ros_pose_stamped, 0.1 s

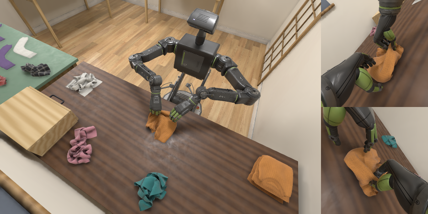R 552 -37 58, 0 0 -100, 85 53 0, 2, tips 16 36 125, 22 53 126, 5 53 127, -13 47 122, -27 49 109. L 528 87 86, 17 -11 -98, -83 53 -20, 66, tips 15 -6 124, 21 -87 126, 4 -87 125, -13 -88 122, -28 -90 109. Base. Camera 1017 191 886, -51 -23 -83, -48 88 5
right_pose: {position: {x: 0.5520, y: -0.0373, z: 0.0578}, orientation: {x: -0.486, y: -0.874, z: 0.002, w: 0.001}}
right_gripper: {position: 0.0022}
right_thumb: {thumb_x: 0.0160, thumb_y: 0.0359, thumb_z: 0.1253}
right_index: {index_x: 0.0222, index_y: 0.0530, index_z: 0.1265}
right_middle: {middle_x: 0.0053, middle_y: 0.0533, middle_z: 0.1268}
right_ring: {ring_x: -0.0127, ring_y: 0.0471, ring_z: 0.1217}
right_little: {little_x: -0.0272, little_y: 0.0488, little_z: 0.1095}
left_pose: {position: {x: 0.5284, y: 0.0867, z: 0.0860}, orientation: {x: -0.478, y: 0.872, z: -0.090, w: 0.050}}
left_gripper: {position: 0.0658}
left_thumb: {thumb_x: 0.0151, thumb_y: -0.0062, thumb_z: 0.1240}
left_index: {index_x: 0.0208, index_y: -0.0870, index_z: 0.1257}
left_middle: {middle_x: 0.0042, middle_y: -0.0870, middle_z: 0.1252}
left_ring: {ring_x: -0.0126, ring_y: -0.0878, ring_z: 0.1217}
left_little: {little_x: -0.0278, little_y: -0.0900, little_z: 0.1089}
base: {forward: 0.0000, left: 0.0000, turn_left: 0.000}

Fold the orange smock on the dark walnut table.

right_pose: {position: {x: 0.5521, y: -0.0371, z: 0.0578}, orientation: {x: -0.486, y: -0.874, z: 0.002, w: 0.001}}
right_gripper: {position: 0.0000}
right_thumb: {thumb_x: 0.0215, thumb_y: 0.0825, thumb_z: 0.0984}
right_index: {index_x: 0.0177, index_y: 0.0250, index_z: 0.1122}
right_middle: {middle_x: 0.0050, middle_y: 0.0374, middle_z: 0.1180}
right_ring: {ring_x: -0.0127, ring_y: 0.0477, ring_z: 0.1216}
right_little: {little_x: -0.0275, little_y: 0.0492, little_z: 0.1094}
left_pose: {position: {x: 0.5285, y: 0.0857, z: 0.0677}, orientation: {x: -0.478, y: 0.872, z: -0.090, w: 0.050}}
left_gripper: {position: 0.0657}
left_thumb: {thumb_x: 0.0151, thumb_y: -0.0063, thumb_z: 0.1240}
left_index: {index_x: 0.0207, index_y: -0.0869, index_z: 0.1257}
left_middle: {middle_x: 0.0042, middle_y: -0.0872, middle_z: 0.1252}
left_ring: {ring_x: -0.0126, ring_y: -0.0880, ring_z: 0.1217}
left_little: {little_x: -0.0277, little_y: -0.0901, little_z: 0.1085}
